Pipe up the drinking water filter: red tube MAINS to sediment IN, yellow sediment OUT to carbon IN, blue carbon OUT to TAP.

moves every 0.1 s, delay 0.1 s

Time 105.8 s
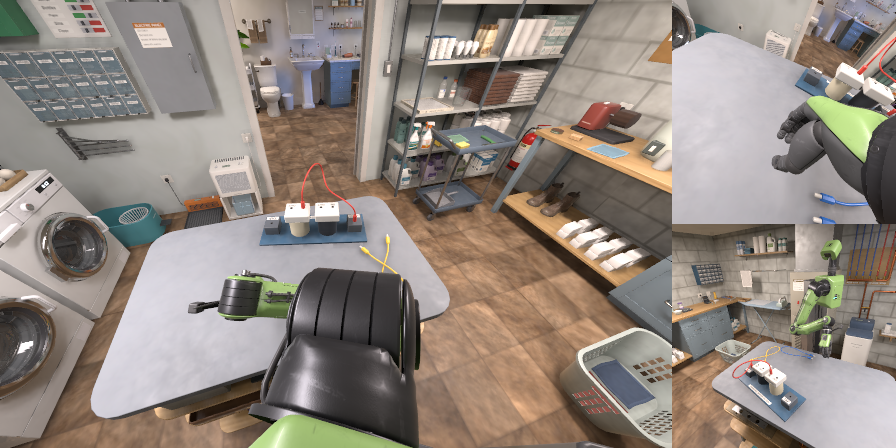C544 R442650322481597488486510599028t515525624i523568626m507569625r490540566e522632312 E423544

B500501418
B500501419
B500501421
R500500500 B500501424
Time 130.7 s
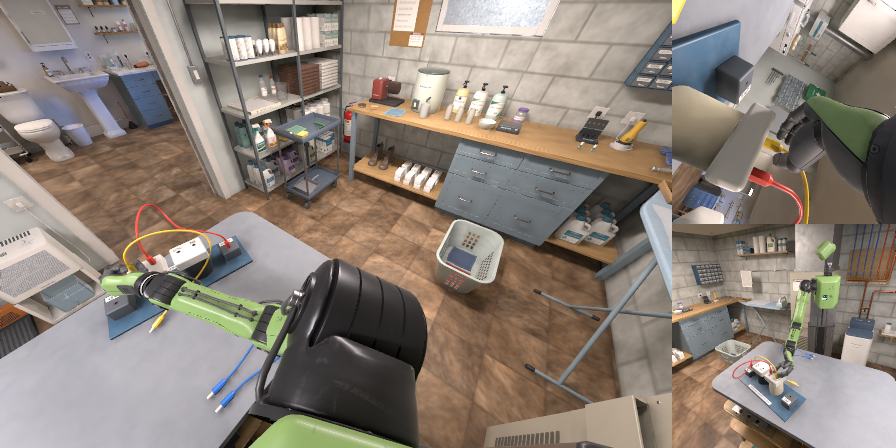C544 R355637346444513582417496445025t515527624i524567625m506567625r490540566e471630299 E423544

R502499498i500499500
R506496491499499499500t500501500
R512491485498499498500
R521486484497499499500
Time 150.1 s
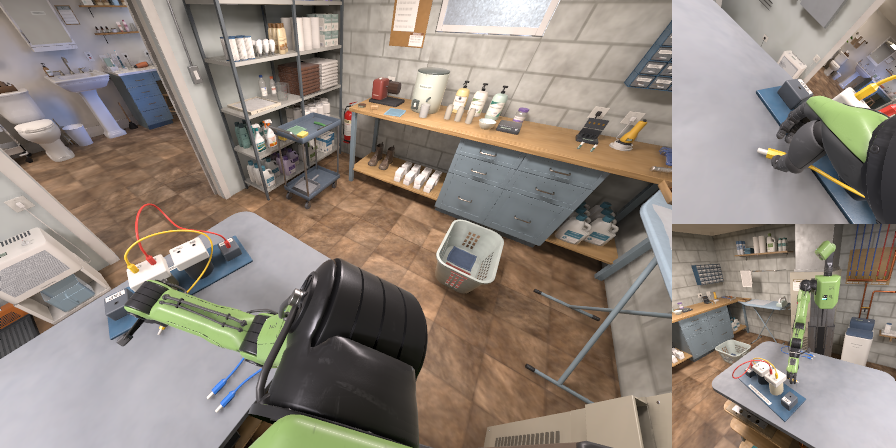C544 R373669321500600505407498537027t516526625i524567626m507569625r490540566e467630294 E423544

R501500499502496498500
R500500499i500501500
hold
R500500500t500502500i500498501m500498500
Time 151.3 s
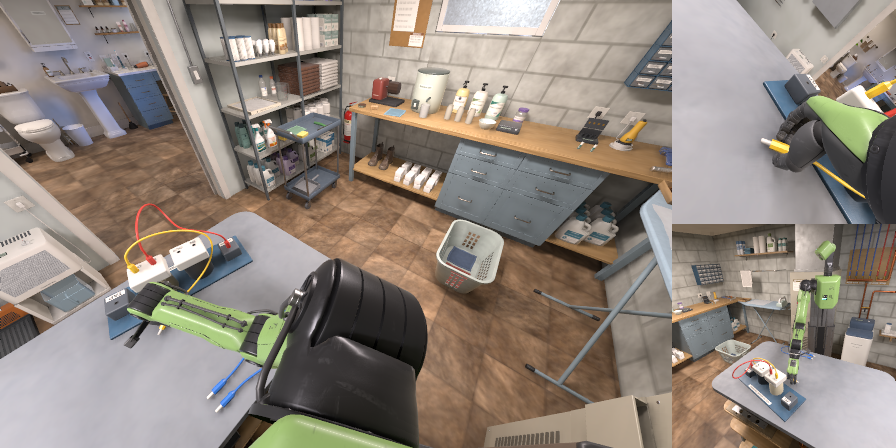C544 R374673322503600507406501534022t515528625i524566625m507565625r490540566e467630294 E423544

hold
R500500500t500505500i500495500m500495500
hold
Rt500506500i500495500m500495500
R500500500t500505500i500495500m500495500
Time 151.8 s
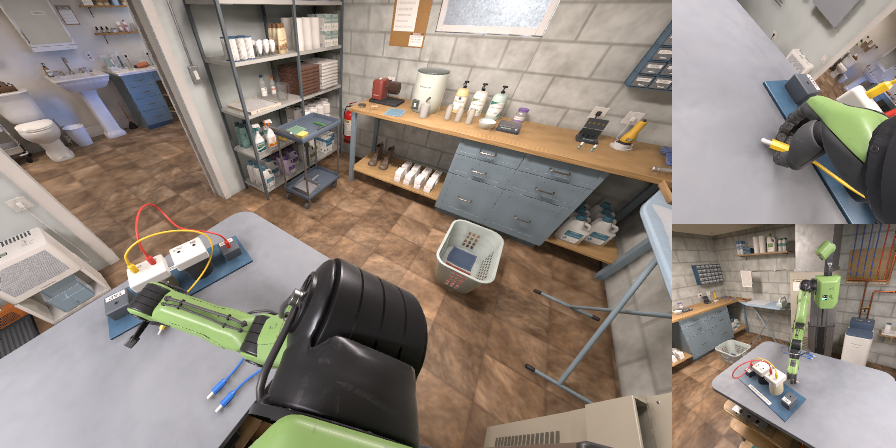C544 R374673322503600507406501534014t515532625i524561625m507561625r490540566e467630294 E423544

Rt500501500i500495500m500499500
Rt501508498i499497499m499497499
Rt502519493i498493497m499492496r500500497
Rt503529488i498489495m499488494
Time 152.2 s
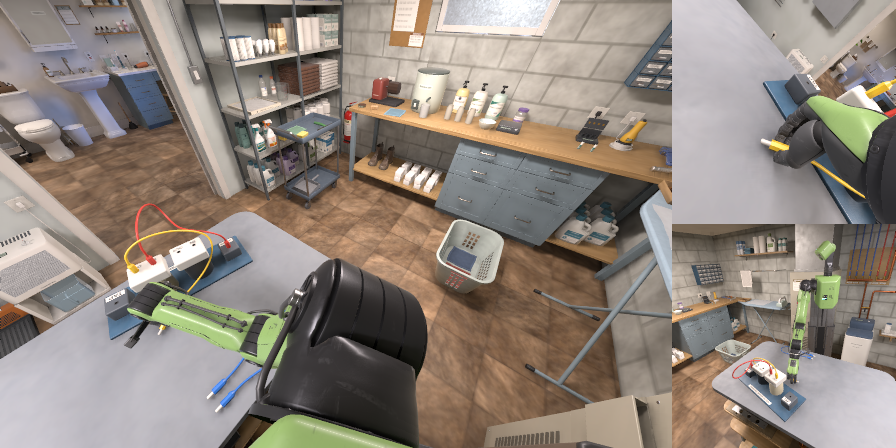C544 R374673322503600507406501534012t515533625i524559626m506560626r490540566e467630294 E423544

R500499500t503529487i498486494m499487493r500500497
R500497499t503528488i497485494m499486493r500500497
R499493498r500500497
R499489497r500500497
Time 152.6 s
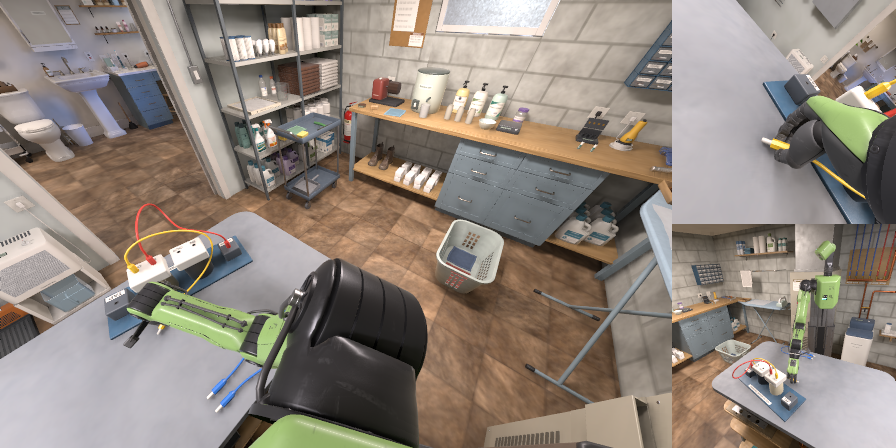C544 R374672321503600507406501534009t515535624i523560625m506559625r490540562e467630294 E423544

R499485497r500501497
R499482496
R499483495
R499486496500500500500t503527488r500501498
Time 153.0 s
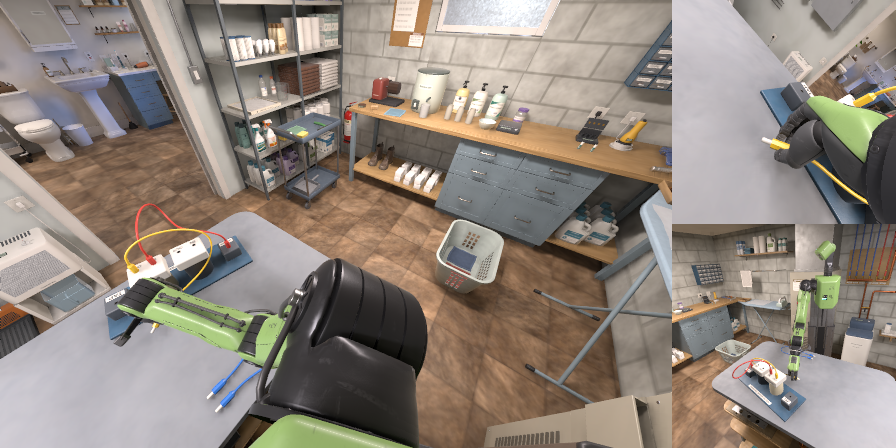C544 R374666320503600507406500533009t515535624i523560625m506559625r490541558e466630294 E423544

R499490497
R500494498
R500496499500500500500r500501499
hold
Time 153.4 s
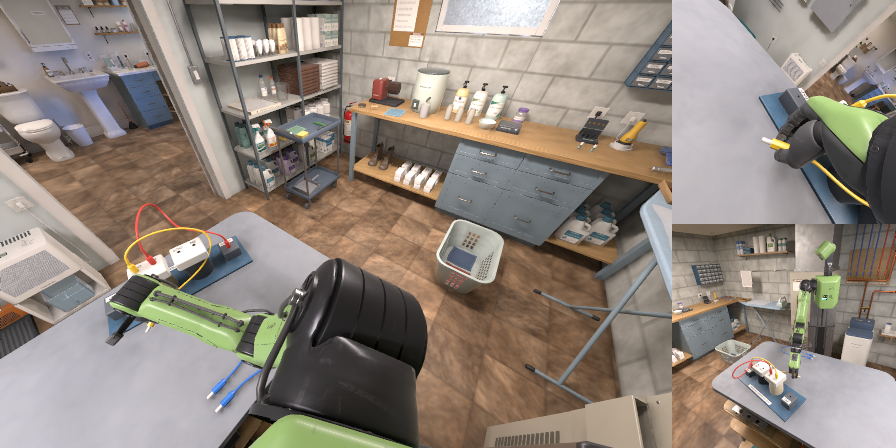C544 R374662319503600506406500533009t515535624i523560625m506559625r490542556e465629293 E423544

hold
hold
R508500494500500501500
R518500489500500503500
R531498483500500505500
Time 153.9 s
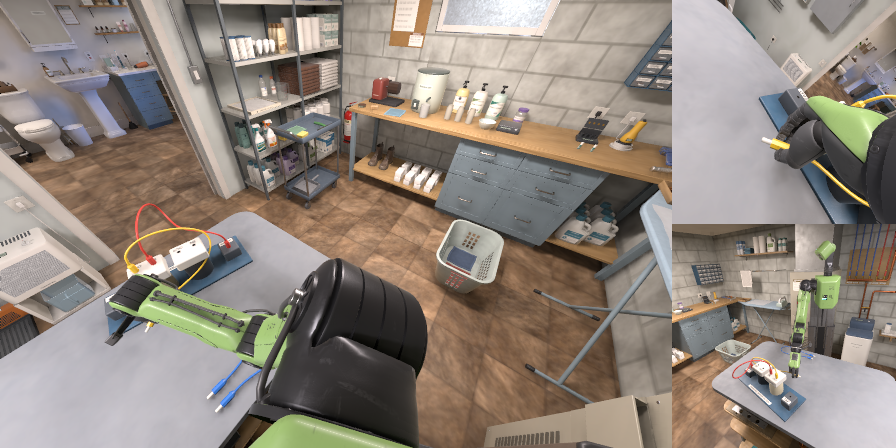C544 R375661318502600506406500533009t515535624i523560625m506559625r490543556e467630293 E423544

R542495481500499505500
R550494483502499504500
R553494488503499502500
R553496496505498499500
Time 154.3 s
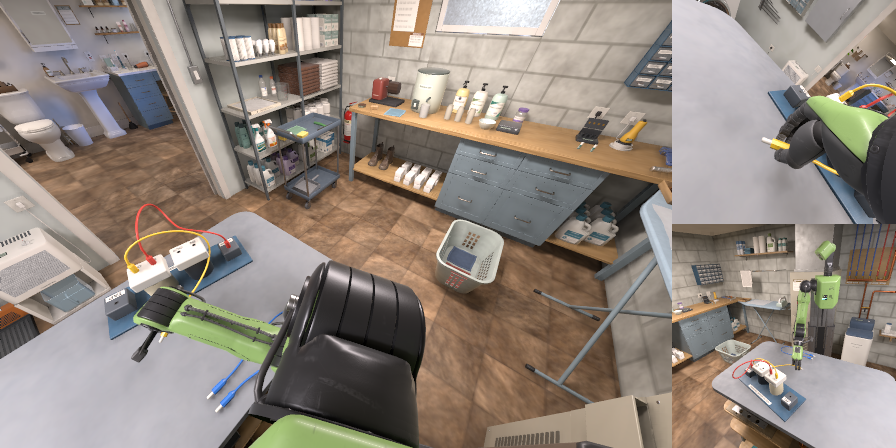C544 R391660311495600507406493532009t515535624i523560625m506559625r490543556e484638289 E423544

R553499505507497496500
R551502514510496492500t502527489
R549504521512495489500
R544504528514494487500
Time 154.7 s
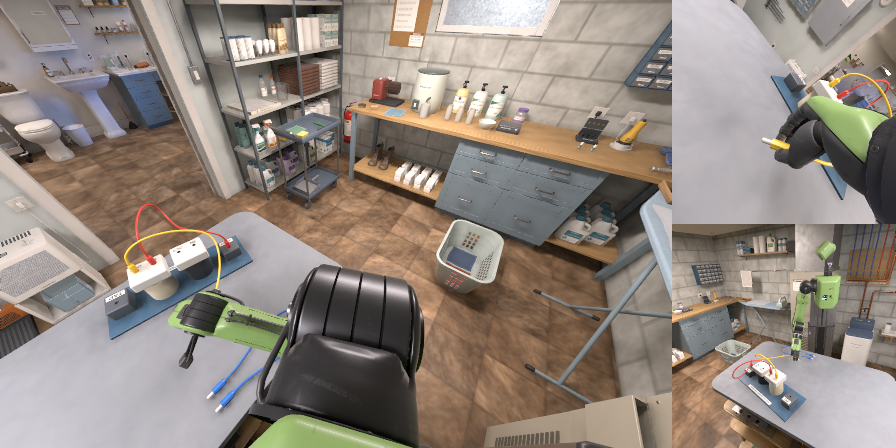C544 R414659313499598518404494528009t514535624i523560625m506559625r490543556e505640293 E423544

R540504534515493486500
R535502539516493485500
R532499542517493485500
R526496545517493487500
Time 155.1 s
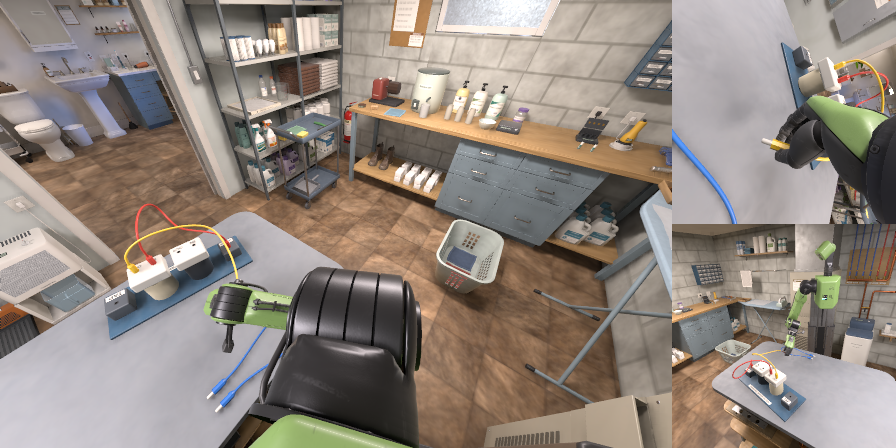C544 R432660327515591539402509518009t514535624i523559625m506559625r490543556e518635306 E423544

R521493548517493488500
R513489550517492490500
R505486550517490493500
R494483548516489499500
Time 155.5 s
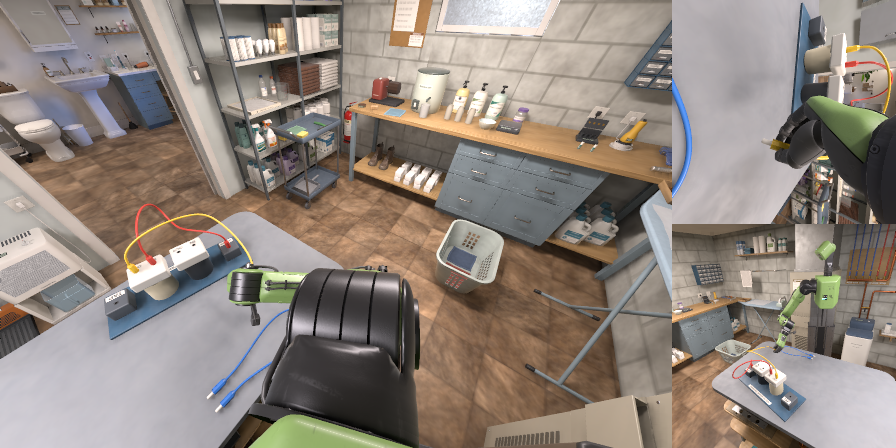C544 R441657348524574562403522511009t514535624i523559625m506559625r490543556e525625322 E423544

R483480544515487504500
R471478533511484510500
R463478521507481515500
R461479509503480517500
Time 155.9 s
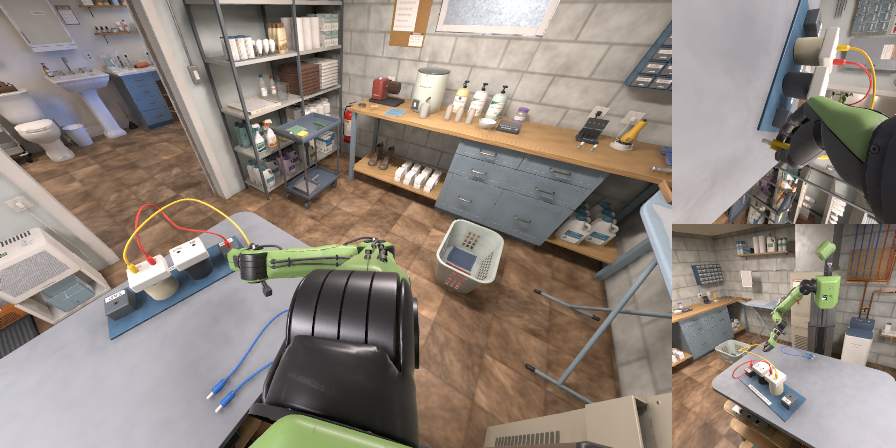C544 R434649367508560580402517497009t514535624i523559625m506559625r490543556e527613335 E423544

R463481500500482517500
R471485496499486514500
R480490495499490510500
R489495497499494505500
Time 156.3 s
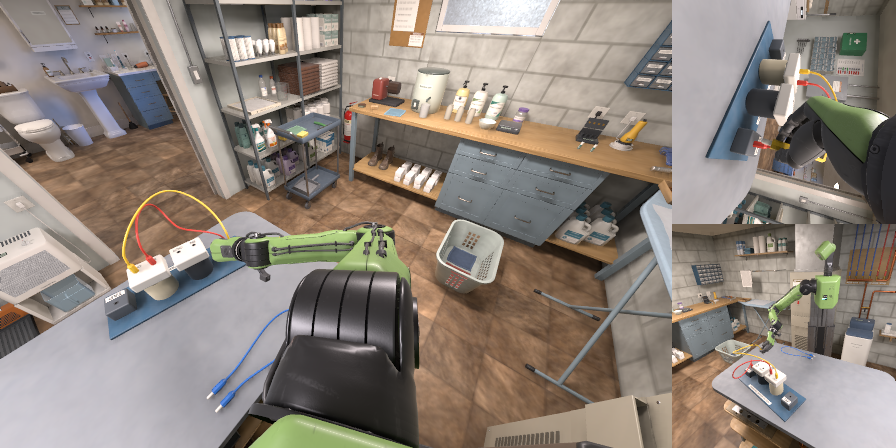C544 R418641369474556579404495472009t514535624i523559625m506559625r490543556e527607340 E423544

hold
hold
R500500499500500500500
R499499499500500501500
R494497498501497502500
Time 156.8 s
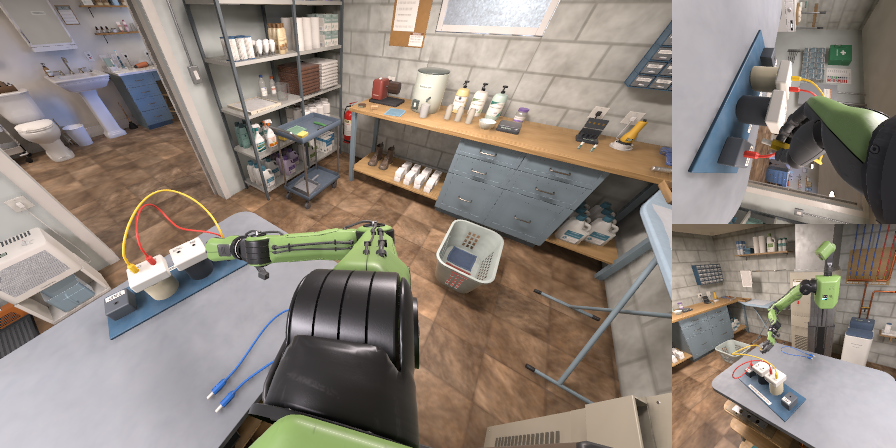C544 R416640368467555577406490467009t514535624i523559625m506559625r490543556e527606340 E423544

R487494496503493505500
R479489494506488508500
R473484493509485511500
R468481497512486513500
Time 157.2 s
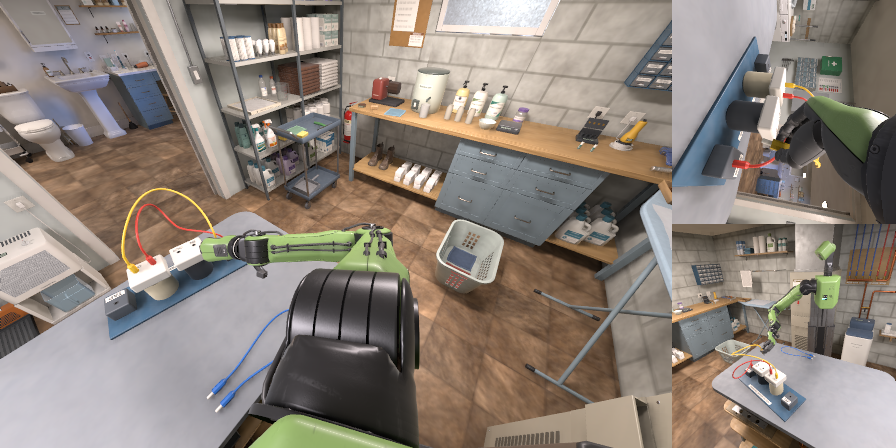C544 R411638367459551576409487460009t514535624i523559625m506559625r490543556e525608339 E423544

R465481504515491513500
R463489513515502507500
R463499518512511499500
R468504513508512495500
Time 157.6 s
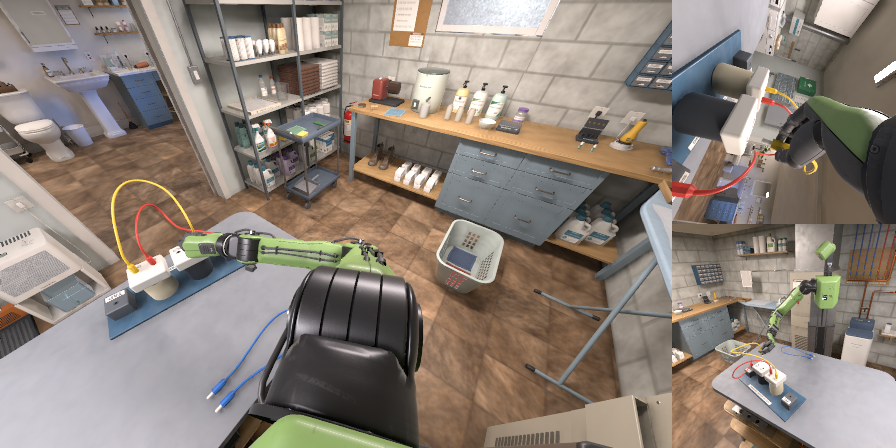C544 R395629368442525577419482445009t514535624i523559625m506559625r490543556e515618332 E423544

R477506506504509493500
R489504502
hold
hold
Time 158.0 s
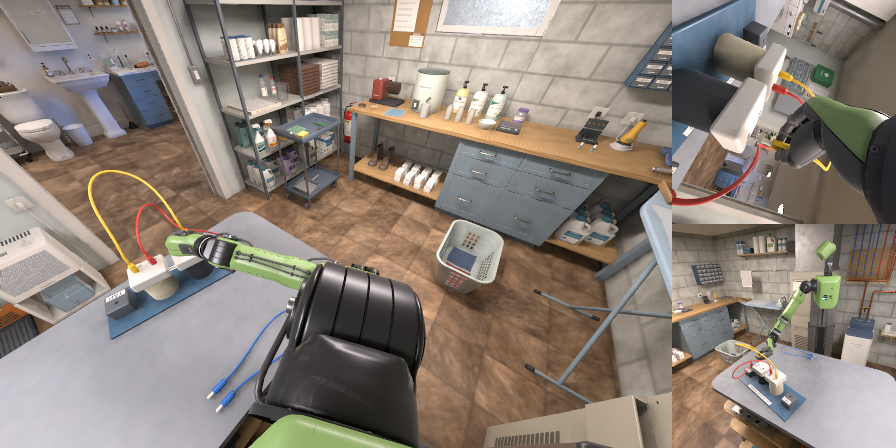C544 R386631372454523586411493455009t514535624i523559625m506559625r490543556e500625324 E423544

hold
hold
hold
hold
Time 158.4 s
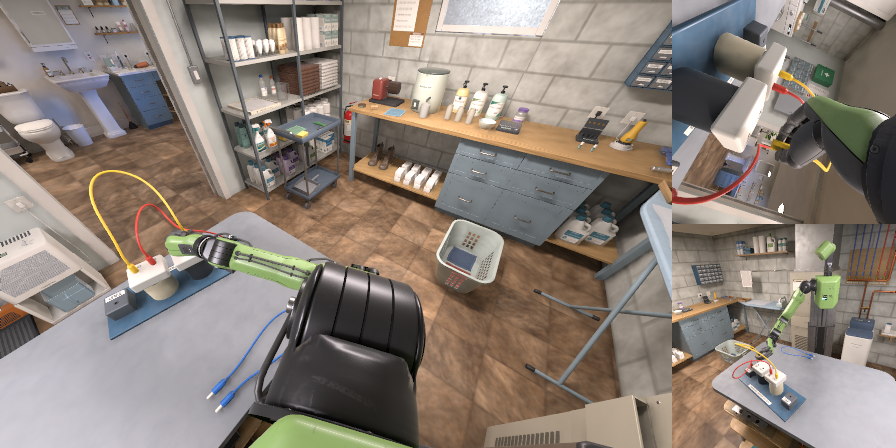C544 R386631372454523586411492455009t514535624i523559625m506559625r490543556e499625324 E423544

R500500499
hold
hold
hold
R500503501
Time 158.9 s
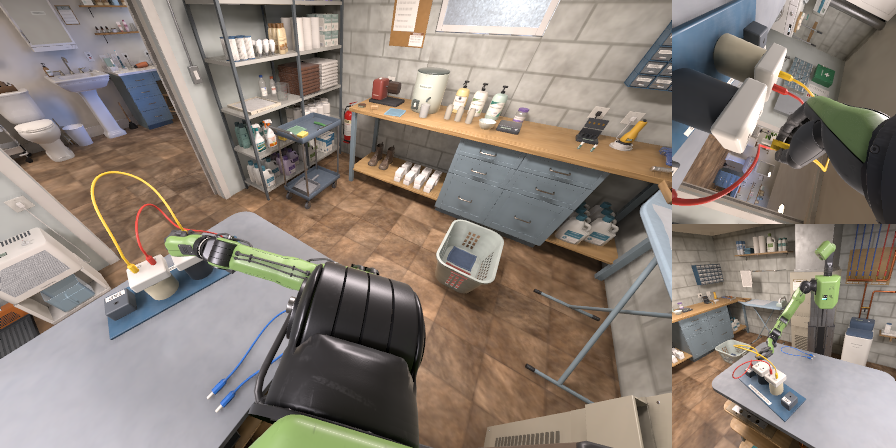C544 R386631372454523586411493455009t514535624i523559625m506559625r490543556e499625324 E423544

R501506502499500501500
R501509501499499501500
R500509500
R500508499
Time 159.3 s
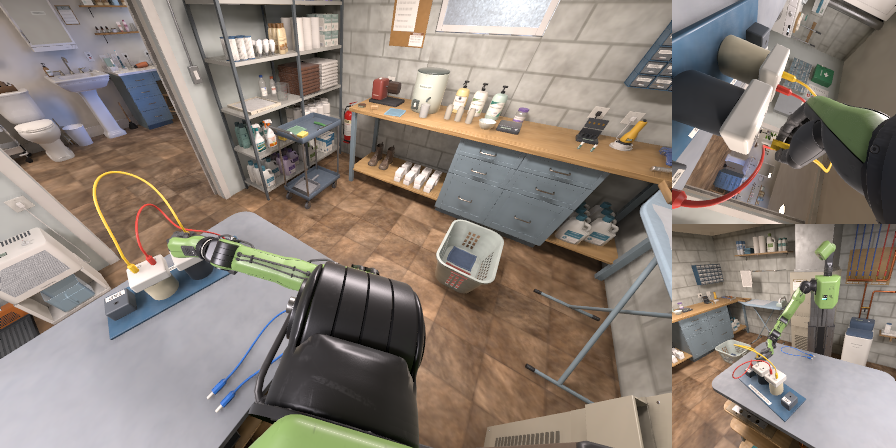C544 R386634373454523585412491454009t514535624i523559625m506559625r490543556e500626324 E423544

R500507500
R500506500
R500505500
R500504499500500500500
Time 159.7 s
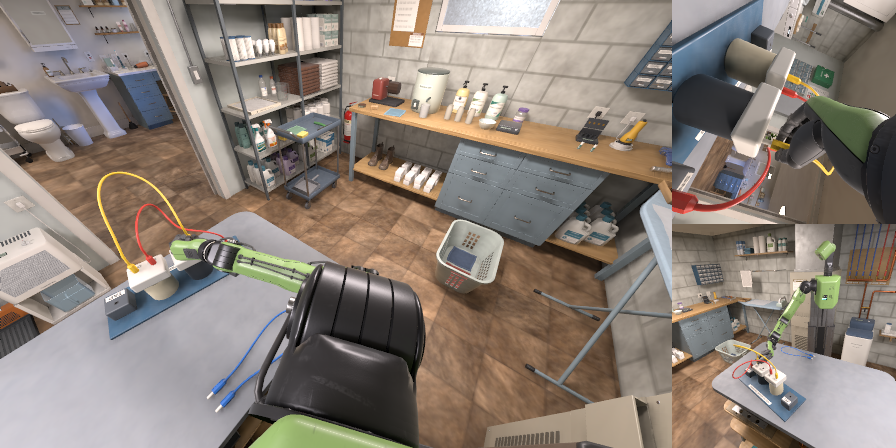C544 R386637373453524585412491454009t514535624i523559625m506559625r490543556e500626323 E423544

R501504500
R500503500
R500503501
R500503501500500500500
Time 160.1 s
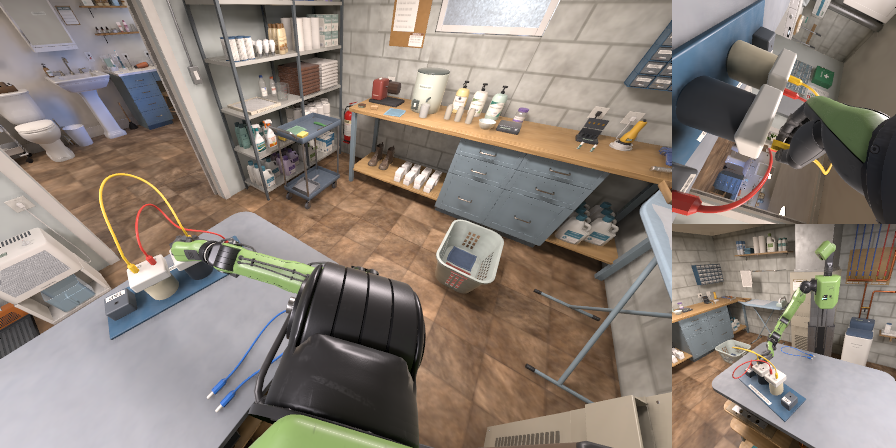C544 R386638373453523585412491454009t513535624i522559625m506559625r490543556e499627323 E423544

hold
Rt505527489
hold
Rt506531486i498483493m499484492
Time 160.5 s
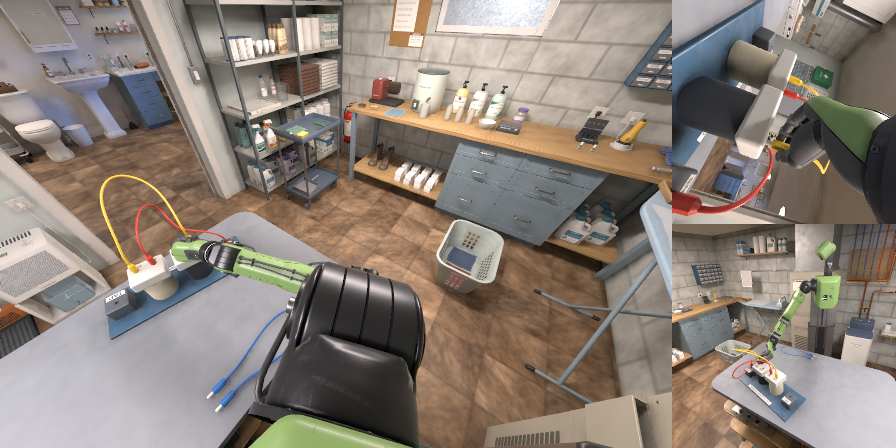C544 R386638373453523585412491453009t513535624i522559625m506559625r490543556e499627323 E423544

Rt507536483i498481492m499482491
R500503501t507536481m500482490
R499506501498502498500
R499510503496504497500t506535482i496480491m504483491
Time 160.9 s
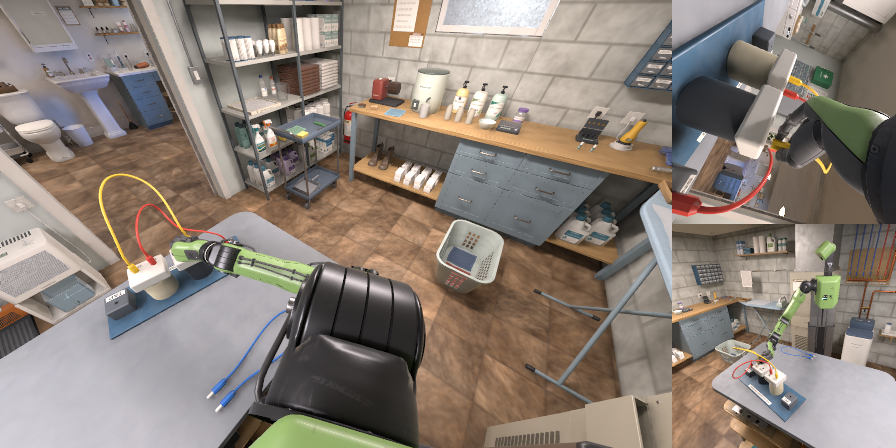C544 R386638373453523585412491453007t513536624i525559625m501558625r490543556e499627323 E423544

R500513504496503497500
R501515504497502497500
R502515504t508532484i491480491m505483491
hold
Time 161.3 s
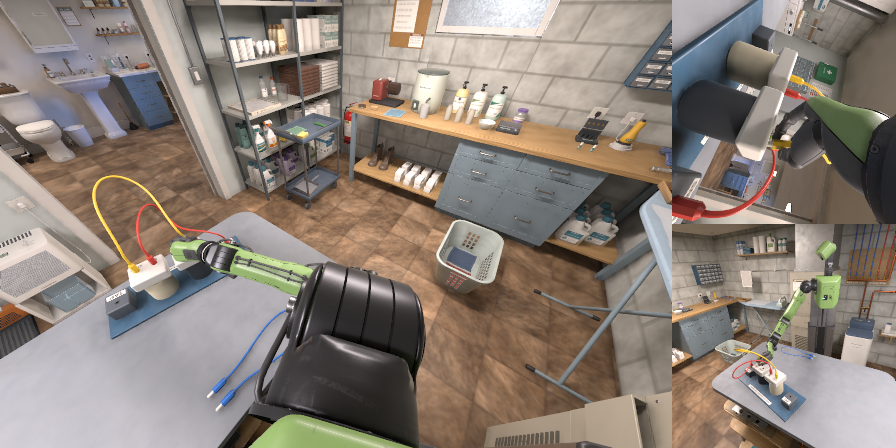C544 R385639373456527585410491457004t511539623i529558625m500557625r490543556e497627323 E423544

R502508502500500498500t509533482i494482492m504483490
R501498498500499500500i499479491m501488493
R501496496t511528485m502488493
Rt509528485m503489494
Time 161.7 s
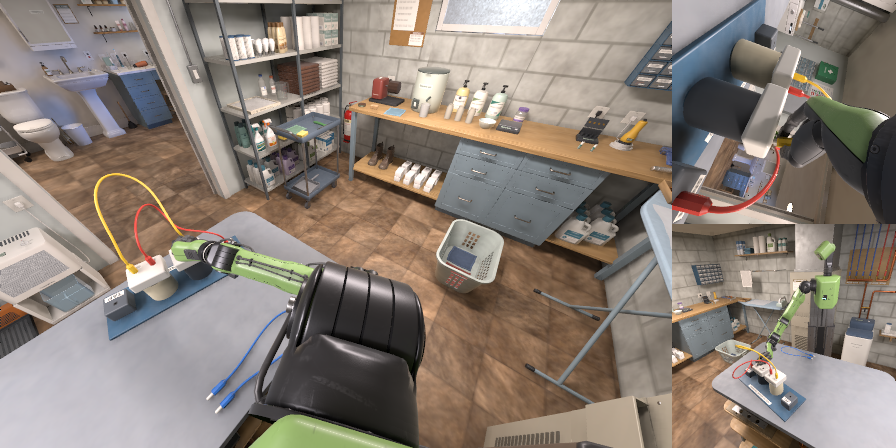C544 R386640373456528585410491456000t510544621i521559625m502551622r490543556e498627321 E423544

hold
R500497496t508528485
hold
Rt509529484
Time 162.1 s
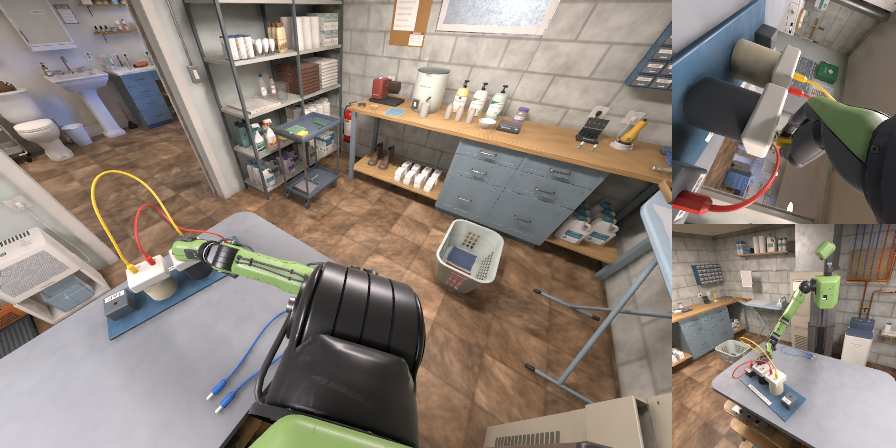C544 R386640373456528585410491457000t511544621i520559625m503551623r490543556e498627321 E423544

hold
hold
hold
hold
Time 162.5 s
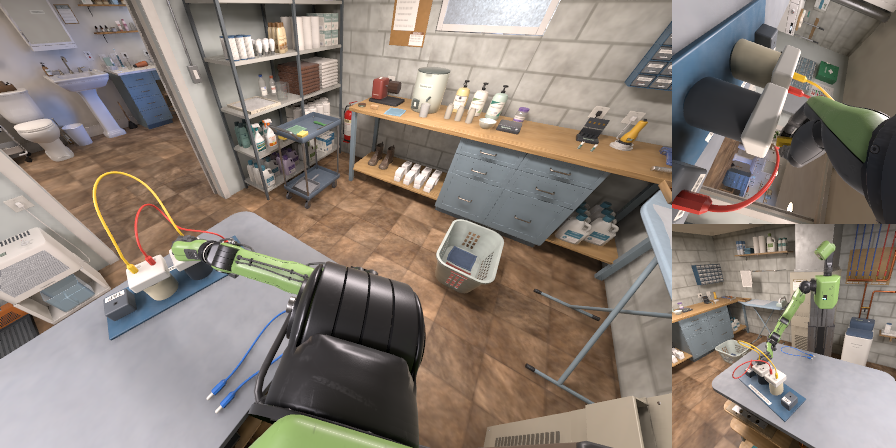C544 R386640373456528585410491457000t511544621i520559625m503551623r490543556e498627321 E423544

hold
hold
R500497497501500500500i500480492
R500497499t507518492i501487495m502495497r500499502
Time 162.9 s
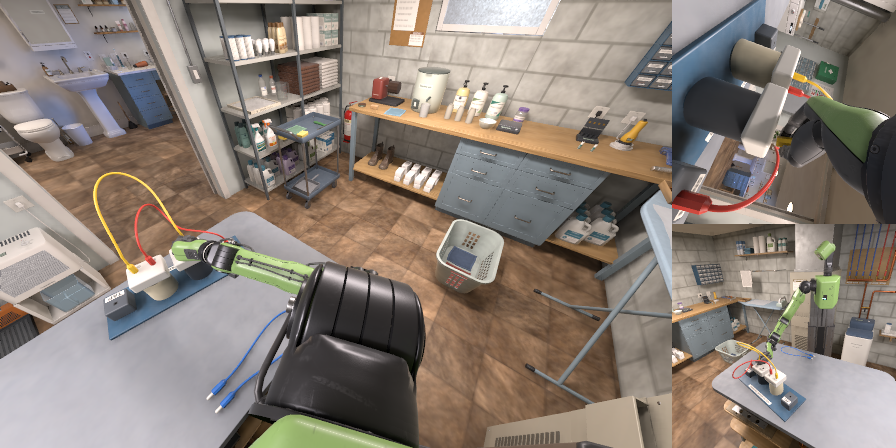C544 R386640373456528585410491457000t511544621i520559625m503551622r490543556e498627321 E423544

Rt504496500i501502499m502509501r500498506
Rt503479503i500512500m502520503r500497507
Rt502477503i500514500m501520502r500498507
R500499499t502480502i501512500r500500505
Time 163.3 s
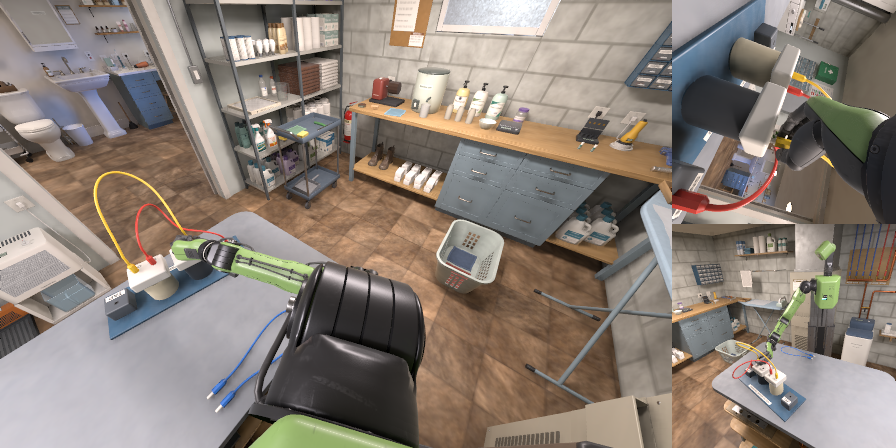C544 R386639374456527586410491457018t515532623i523566625m506565625r490540562e498626322 E423544

Rt500493500i500504500m501504500
Rt500499500
hold
Rt500501500i500499500
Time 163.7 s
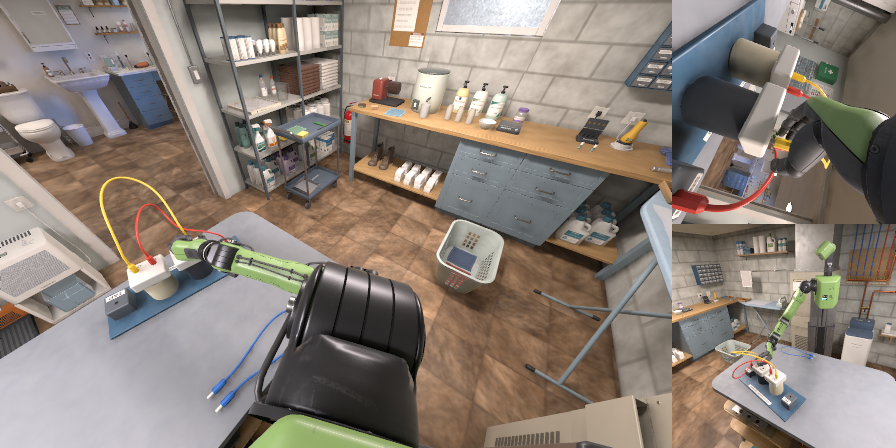C544 R386639374456527586410492457037t515520624i523573625m507573625r490540566e498627322 E423544

hold
hold
hold
hold
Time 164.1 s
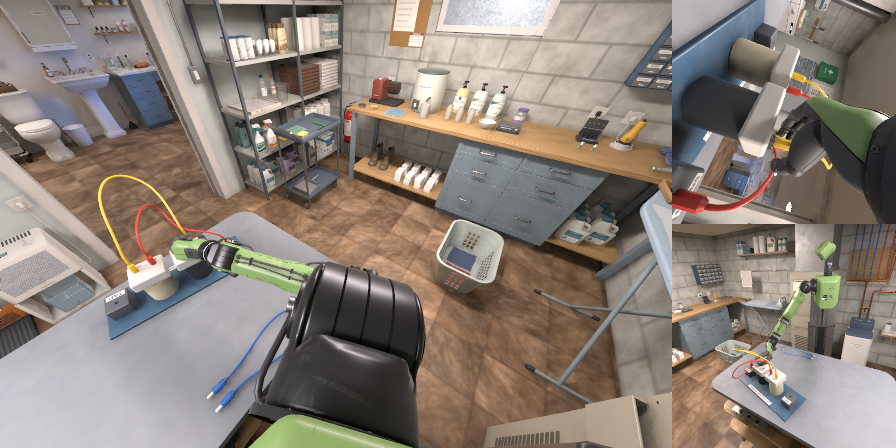C544 R386639374456527586410491457037t515521624i523572625m507573625r490540566e498626322 E423544

hold
hold
R499500499
R498500498
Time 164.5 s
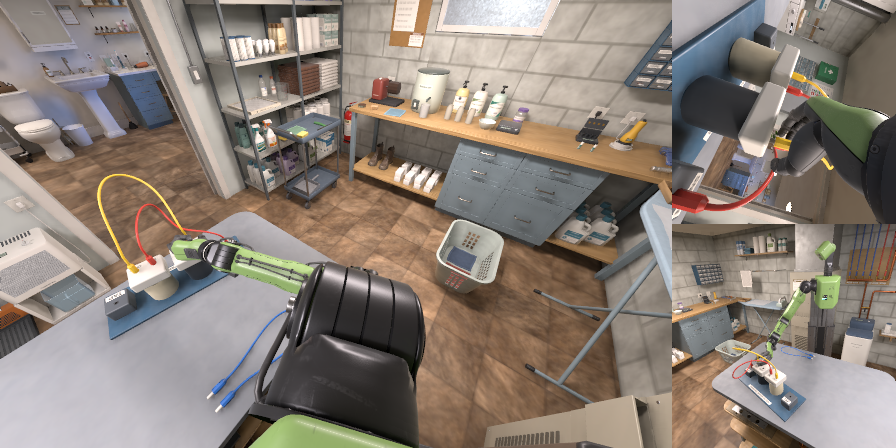C544 R386639374456527586410491457036t515521624i523572625m507573625r490540566e498626322 E423544

hold
R499499499
R500494498
R502489495501499501500
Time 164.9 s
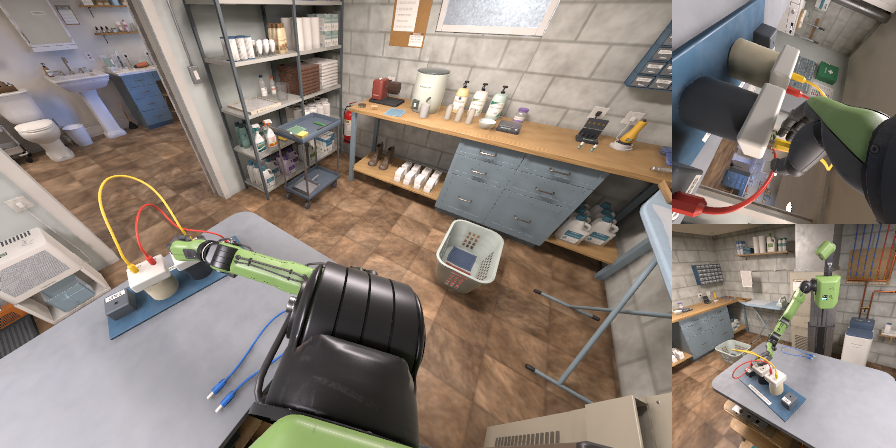C544 R385639374456527586410492457036t515521624i523572625m507573625r490540566e498627322 E423544

R504487494508494502500
R505488495515491504500
R503493498512493503500
R501498500505497501500
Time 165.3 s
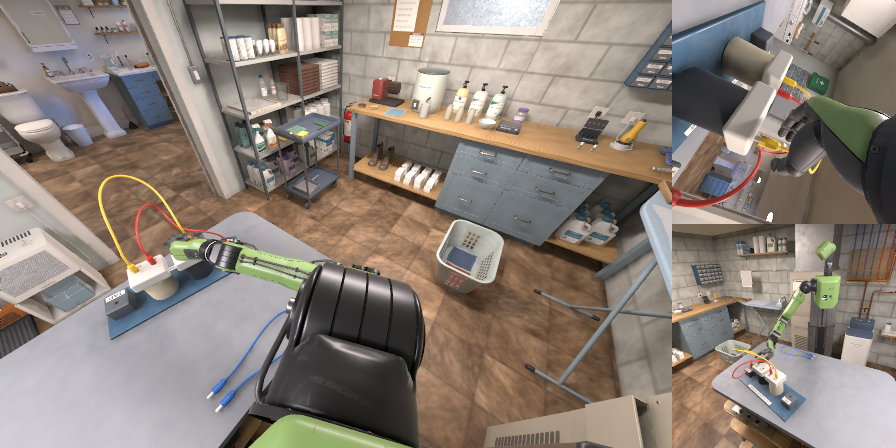C544 R386633371448514584415495448036t515521624i523572625m507573625r490540566e501626324 E423544

hold
hold
Rt500504500i500496500m500495500
hold
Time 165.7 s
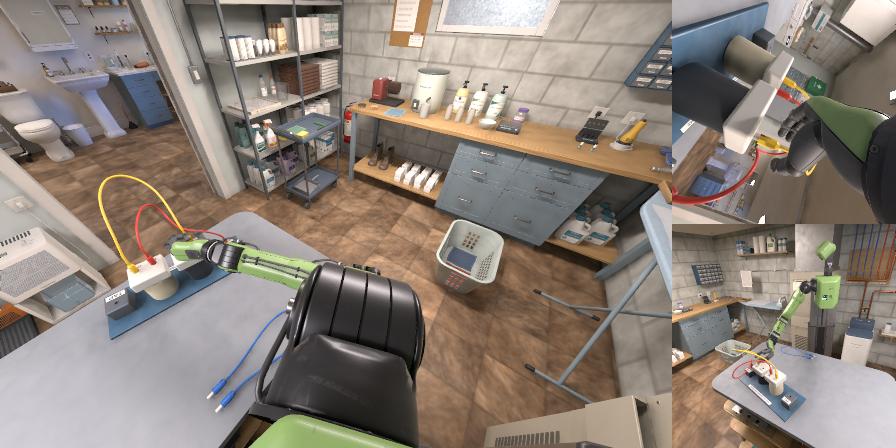C544 R386633371447512584415496447036t515521624i524572625m507573625r490540566e503626324 E423544

Rt500504500i500496500m500495500
Rt500504500i500496500m500495500
Ri500496500m500495500
Rt499504500i500496500m500495500
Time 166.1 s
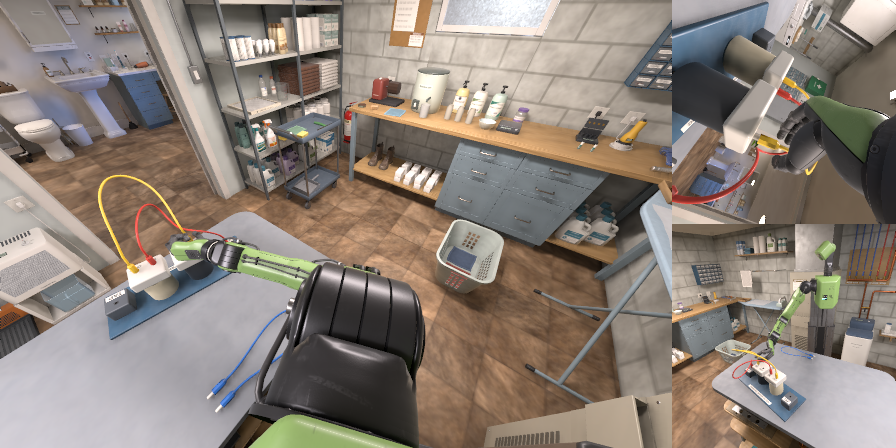C544 R386633371447512584415496447024t516526624i524566625m507565625r490540566e502626324 E423544

Rt499504500i500496500m500495500
Rt500504500i500496500m500495500
Rt500504500i500496500m500495500
Rt500504500i500495500m500495500
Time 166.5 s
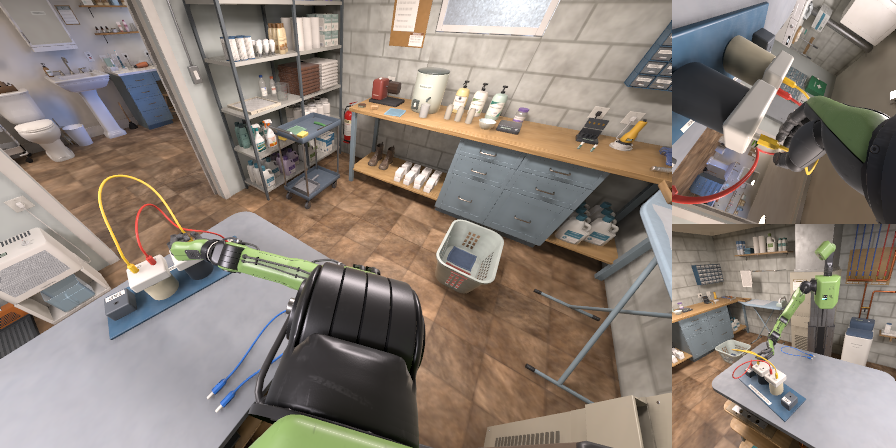C544 R386633371447512584415496447014t515531624i524561625m507559625r490540566e502626324 E423544

R500500499t500504500i500495500m500495500
Rt500504500i500495500m500495500
Rt500504500i500501500m500495500
Rt500505500i500501500m500494500
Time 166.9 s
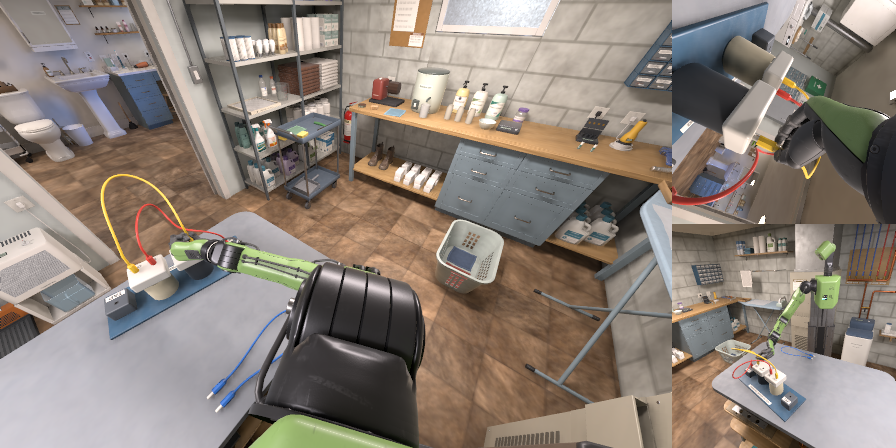C544 R386633371447512584415496447006t515534625i524557626m507554626r490540566e502626324 E423544

Rt500501499m499493499
Rt501511496i499494498m499494496
Rt502526489i498486495m498488492r500500497
Rt503531488i497486495m498487492
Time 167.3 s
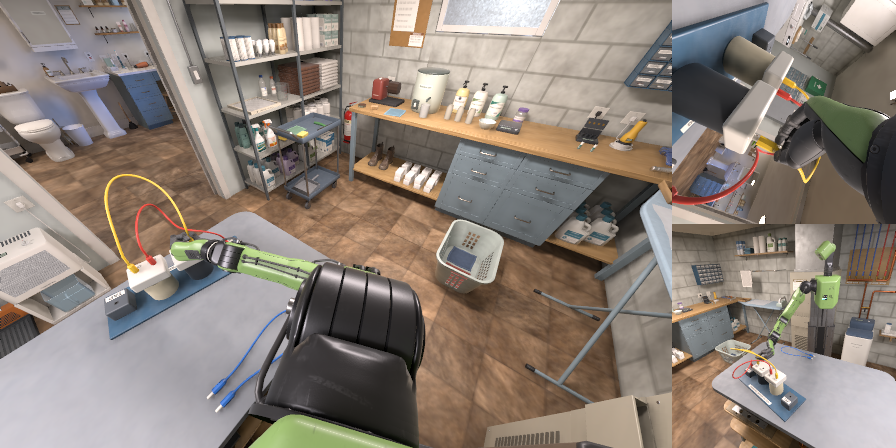C544 R386633371447512584415496447004t515534625i523556625m506551626r490540566e502626324 E423544

R500504502t504529488r500500497
R500511505499501499500r500500497
R500518506498502498500t502524491i499491497m496488494
R500522506498502497500t501519493i500493497m496491495r500500497
